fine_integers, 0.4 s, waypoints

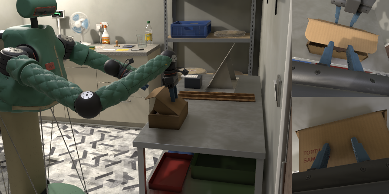R 855 -10 127, 14 0 -99, 1 -100 0, 50. L 695 -2 176, 88 0 -48, 1 -100 0, 30. Base. Camera 1243 -1705 666, -29 91 -29, 95 29 -4
85487,-1002,12731,-31328,-148,-2235,4987,69506,-175,17646,27048,100,15972,3013,0,0,0

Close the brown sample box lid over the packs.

85413,-930,12639,-31386,-167,-2207,4974,67751,5604,13820,24902,384,19133,3013,15,-4,-7
